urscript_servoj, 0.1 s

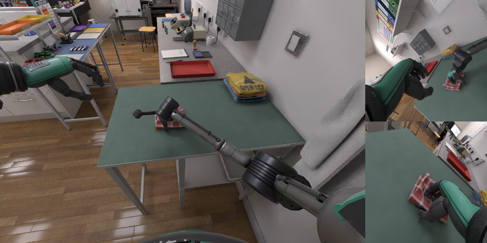R joints 40 8 -49 81 5 -74 48, 559 1 916, 3 -1 -100, 100 0 3, 43, tips 15 19 124, 21 76 125, 4 77 125, -13 74 122, -28 76 109. L joints 20 43 3 118 84 -67 -24, 477 190 1182, 34 -40 -85, -54 66 -53, 33, tips 14 -23 124, 21 -71 125, 4 -71 125, -13 -72 122, -27 -74 109. Torso joints 364. Base. Head -8 45. Camera 91 -11 1422, 68 -10 -72, -14 -99 0
servoj([0.6901, 0.1426, -0.8563, 1.4095, 0.0845, -1.2965, 0.8338]) # right
rq_move(141) # right
set_thumb([0.015, 0.019, 0.124]) # right
set_index([0.021, 0.076, 0.125]) # right
set_middle([0.004, 0.077, 0.125]) # right
set_ring([-0.013, 0.074, 0.122]) # right
set_little([-0.028, 0.076, 0.109]) # right
servoj([0.3511, 0.7507, 0.0561, 2.0603, 1.4643, -1.1609, -0.4204]) # left
rq_move(167) # left
set_thumb([0.014, -0.023, 0.124]) # left
set_index([0.021, -0.071, 0.125]) # left
set_middle([0.004, -0.071, 0.125]) # left
set_ring([-0.013, -0.072, 0.122]) # left
set_little([-0.027, -0.074, 0.109]) # left
set_torso([0.364])
set_base([0.000, 0.000, 0.0000])
set_head([-0.1398, 0.7849])

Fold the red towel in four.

servoj([0.6941, 0.1377, -0.8553, 1.3920, 0.0906, -1.2919, 0.8291]) # right
rq_move(158) # right
set_thumb([0.016, 0.026, 0.123]) # right
set_index([0.021, 0.072, 0.125]) # right
set_middle([0.004, 0.075, 0.125]) # right
set_ring([-0.013, 0.071, 0.122]) # right
set_little([-0.028, 0.073, 0.109]) # right
servoj([0.3535, 0.7504, 0.0541, 2.0576, 1.4642, -1.1610, -0.4211]) # left
rq_move(166) # left
set_thumb([0.015, -0.023, 0.124]) # left
